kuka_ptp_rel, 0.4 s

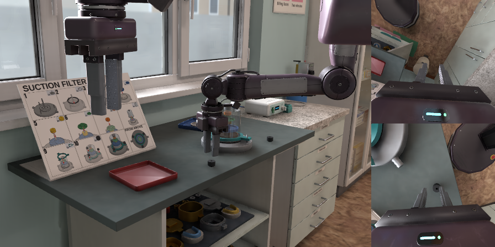R joints -1 1 -11 90 -3 -89 -39, 439 -151 49, 0 -1 -100, -80 60 0, 32. L joints -14 112 1 101 -72 18 106, 400 496 326, 0 0 -100, 0 100 0, 30. Torso joints 863. Base. Camera 97 959 438, 35 -90 -25, -93 -36 1

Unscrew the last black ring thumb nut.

R: PTP_REL {A1 7.82, A2 -0.25, A3 8.29, A4 -5.98, A5 9.79, A6 -2.00, A7 11.07}
L: PTP_REL {A1 0.10, A2 -0.04, A3 -0.09, A4 0.01, A5 -0.02, A6 -0.02, A7 -0.04}
